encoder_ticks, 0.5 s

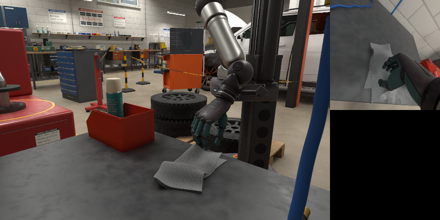R joints -51 53 35 92 91 -49 -76, 273 538 67, 3 -4 -100, 85 53 1, 35, tips 15 22 124, 21 71 125, 4 71 125, -13 72 122, -28 74 109. Torso joints 481. Camera 430 1182 346, -3 -97 -26, -100 3 0
1465,2646,2452,3097,3080,1490,1189,35,15,22,124,21,71,125,4,71,125,-13,72,122,-28,74,109,481

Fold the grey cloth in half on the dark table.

1467,2639,2454,3109,3086,1489,1192,41,15,17,124,21,77,125,4,77,125,-13,78,122,-28,80,109,481
